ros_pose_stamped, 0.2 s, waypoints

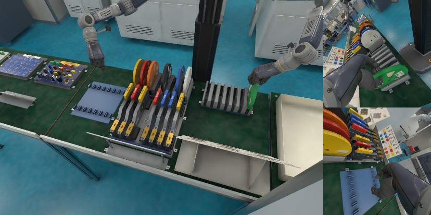R 444 -498 1012, 13 -13 -98, 71 71 0, 16, tips 15 25 124, 15 68 125, 6 43 74, -10 40 66, -21 39 59. L 333 320 986, 0 0 -100, -1 100 0, 20, tips 15 -29 124, 24 -64 125, 6 -64 125, -10 -40 66, -21 -39 60. Base. Camera 1101 116 1716, -55 -23 -80, -31 95 -7
right_pose: {position: {x: 0.4443, y: -0.4982, z: 1.0121}, orientation: {x: 0.380, y: 0.920, z: -0.035, w: 0.083}}
right_gripper: {position: 0.0157}
right_thumb: {thumb_x: 0.0146, thumb_y: 0.0252, thumb_z: 0.1239}
right_index: {index_x: 0.0152, index_y: 0.0685, index_z: 0.1253}
right_middle: {middle_x: 0.0062, middle_y: 0.0433, middle_z: 0.0743}
right_ring: {ring_x: -0.0101, ring_y: 0.0404, ring_z: 0.0660}
right_little: {little_x: -0.0212, little_y: 0.0392, little_z: 0.0594}
left_pose: {position: {x: 0.3326, y: 0.3202, z: 0.9864}, orientation: {x: 0.005, y: -1.000, z: 0.001, w: 0.000}}
left_gripper: {position: 0.0202}
left_thumb: {thumb_x: 0.0152, thumb_y: -0.0290, thumb_z: 0.1243}
left_index: {index_x: 0.0237, index_y: -0.0644, index_z: 0.1250}
left_middle: {middle_x: 0.0064, middle_y: -0.0640, middle_z: 0.1250}
left_ring: {ring_x: -0.0096, ring_y: -0.0401, ring_z: 0.0660}
left_little: {little_x: -0.0213, little_y: -0.0387, little_z: 0.0599}
base: {forward: 0.0000, left: 0.0000, turn_left: 0.000}

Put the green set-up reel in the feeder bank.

right_pose: {position: {x: 0.4441, y: -0.4985, z: 1.0118}, orientation: {x: 0.380, y: 0.921, z: -0.032, w: 0.081}}
right_gripper: {position: 0.0154}
right_thumb: {thumb_x: 0.0147, thumb_y: 0.0259, thumb_z: 0.1239}
right_index: {index_x: 0.0151, index_y: 0.0665, index_z: 0.1252}
right_middle: {middle_x: 0.0061, middle_y: 0.0435, middle_z: 0.0745}
right_ring: {ring_x: -0.0101, ring_y: 0.0403, ring_z: 0.0652}
right_little: {little_x: -0.0213, little_y: 0.0393, little_z: 0.0593}
left_pose: {position: {x: 0.3331, y: 0.3188, z: 0.9866}, orientation: {x: 0.003, y: -1.000, z: 0.003, w: -0.001}}
left_gripper: {position: 0.0182}
left_thumb: {thumb_x: 0.0153, thumb_y: -0.0315, thumb_z: 0.1243}
left_index: {index_x: 0.0237, index_y: -0.0625, index_z: 0.1250}
left_middle: {middle_x: 0.0064, middle_y: -0.0620, middle_z: 0.1249}
left_ring: {ring_x: -0.0097, ring_y: -0.0400, ring_z: 0.0656}
left_little: {little_x: -0.0210, little_y: -0.0392, little_z: 0.0595}
base: {forward: -0.0001, left: 0.0000, turn_left: 0.000}
